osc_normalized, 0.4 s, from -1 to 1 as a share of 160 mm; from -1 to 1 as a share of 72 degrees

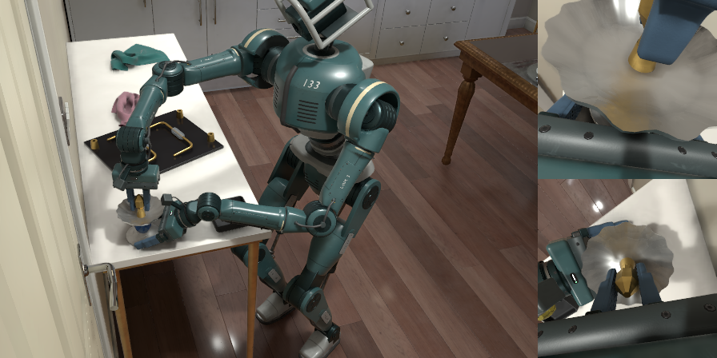R 588 -82 109, 0 0 -100, 74 -67 0, 27. L 588 -81 15, 64 -60 -49, -68 -73 0, 94. Base. Camera 1119 964 1066, -55 -58 -60, -75 67 4

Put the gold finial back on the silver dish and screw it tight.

[0.003, 0.001, -0.001, -0.004, -0.004, -0.663, 1.00, 0.000, 0.000, 0.000, 0.000, 0.000, 0.000, -0.53, 0.000, 0.000, 0.000]
